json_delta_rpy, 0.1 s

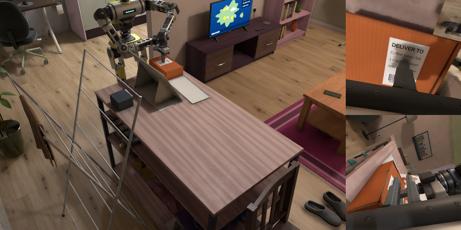R 445 132 986, 100 -6 -1, 0 -14 99, 14. L 514 45 949, 0 0 -100, -100 -2 0, 0. Base. Camera 2235 -1042 2058, -64 44 -63, 57 82 -1

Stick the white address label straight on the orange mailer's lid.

{"left": {"position": {"x": -0.4, "y": 4.6, "z": 6.5}}}
